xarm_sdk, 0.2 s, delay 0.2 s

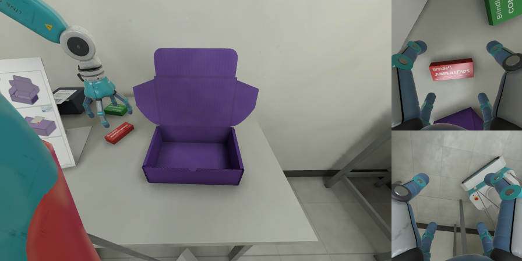R 106 -470 75, 0 0 -100, -13 99 0, 102, tips 0 -58 123, 57 0 123, 0 58 123, -57 0 123. L 258 559 80, 0 2 -100, 61 79 2, 109, tips 0 61 123, 61 0 123, 0 -61 123, -61 0 123. Base. Head 42 42. Camera 138 56 381, 55 50 -67, 67 -74 0
right.set_servo_cartesian([105.7, -470.3, 75.3, 179.9, -0.1, -172.7])
right.set_gripper_position(686)
right.move_thumb(0.0, -57.6, 123.1)
right.move_index(57.5, 0.0, 123.5)
right.move_middle(0.0, 57.5, 123.1)
right.move_ring(-57.3, 0.0, 123.1)
left.set_servo_cartesian([257.7, 558.9, 79.6, 179.1, -0.8, 142.2])
left.set_gripper_position(733)
left.move_thumb(0.0, 61.0, 123.1)
left.move_index(60.9, 0.0, 123.4)
left.move_middle(0.0, -61.2, 123.1)
left.move_ring(-61.4, 0.0, 123.0)
base.move(0.0, 0.0, 0.0)
head.move(42.0, 42.0)

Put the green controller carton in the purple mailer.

right.move_thumb(0.0, -57.1, 123.0)
right.move_index(58.0, 0.0, 123.4)
right.move_middle(0.0, 57.9, 123.1)
right.move_ring(-57.1, 0.0, 123.0)
left.set_servo_cartesian([298.7, 641.6, 82.5, 176.6, -2.7, 156.4])
left.set_gripper_position(736)
left.move_thumb(0.0, 61.1, 123.1)
left.move_index(61.1, 0.0, 123.0)
left.move_middle(0.0, -61.5, 123.1)
left.move_ring(-61.3, 0.0, 122.6)
base.move(-0.4, 0.0, 0.0)
